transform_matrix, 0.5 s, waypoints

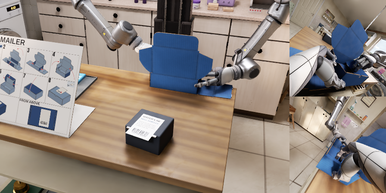R 510 63 843, 0 25 -97, 2 97 25, 43, tips 14 23 134, 26 82 135, 7 82 135, -10 44 68. L 493 241 841, -4 -97 -23, -99 6 -11, 77, tips 11 -6 135, 22 -45 69, 7 -155 120, -11 -43 71. Base. Camera 1655 338 1410, -82 -24 -51, -29 96 1
right matrix: -1.000 0.016 0.000 0.510 0.016 0.967 0.254 0.063 0.004 0.254 -0.967 0.843; gripper: 0.043; thumb: 0.014 0.023 0.134; index: 0.026 0.082 0.135; middle: 0.007 0.082 0.135; ring: -0.010 0.044 0.068
left matrix: -0.121 -0.992 -0.037 0.493 -0.220 0.063 -0.973 0.241 0.968 -0.110 -0.226 0.841; gripper: 0.077; thumb: 0.011 -0.006 0.135; index: 0.022 -0.045 0.069; middle: 0.007 -0.155 0.120; ring: -0.011 -0.043 0.071
base: 0.000 0.000 0.000

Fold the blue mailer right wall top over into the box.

right matrix: -1.000 0.019 0.005 0.510 0.019 0.959 0.283 0.056 0.000 0.284 -0.959 0.837; gripper: 0.033; thumb: 0.012 0.028 0.133; index: 0.025 0.077 0.135; middle: 0.007 0.077 0.134
left matrix: -0.126 -0.991 -0.039 0.492 -0.220 0.066 -0.973 0.241 0.967 -0.114 -0.227 0.841; gripper: 0.062; thumb: 0.013 -0.018 0.135; index: 0.022 -0.044 0.069; middle: 0.009 -0.143 0.128
